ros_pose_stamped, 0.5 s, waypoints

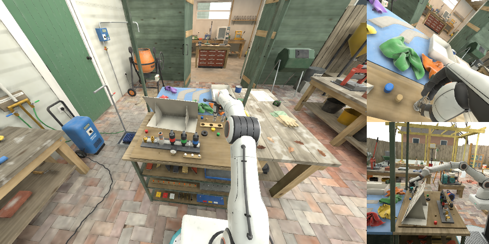R 909 -14 78, 3 -1 -100, 98 -21 3, 19, tips 21 47 177, 34 87 178, 9 88 178, -14 57 92, -30 55 83. Base. Head 6 40. Camera 28 166 712, 76 9 -64, 11 -99 0
pose: {position: {x: 0.9091, y: -0.0142, z: 0.0777}, orientation: {x: 0.779, y: 0.626, z: 0.011, w: 0.012}}
gripper: {position: 0.0191}
thumb: {thumb_x: 0.0214, thumb_y: 0.0469, thumb_z: 0.1771}
index: {index_x: 0.0336, index_y: 0.0866, index_z: 0.1784}
middle: {middle_x: 0.0093, middle_y: 0.0878, middle_z: 0.1783}
ring: {ring_x: -0.0138, ring_y: 0.0570, ring_z: 0.0923}
little: {little_x: -0.0302, little_y: 0.0554, little_z: 0.0833}
base: {forward: 0.0000, left: 0.0000, turn_left: 0.000}
head: {pan: 0.113, tilt: 0.692}

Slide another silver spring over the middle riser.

pose: {position: {x: 0.8992, y: -0.0154, z: 0.1177}, orientation: {x: 0.781, y: 0.624, z: 0.013, w: 0.013}}
gripper: {position: 0.0041}
thumb: {thumb_x: 0.0225, thumb_y: 0.0584, thumb_z: 0.1739}
index: {index_x: 0.0327, index_y: 0.0811, index_z: 0.1764}
middle: {middle_x: 0.0088, middle_y: 0.0819, middle_z: 0.1761}
ring: {ring_x: -0.0137, ring_y: 0.0575, ring_z: 0.0842}
little: {little_x: -0.0293, little_y: 0.0576, little_z: 0.0764}
base: {forward: 0.0001, left: 0.0000, turn_left: 0.000}
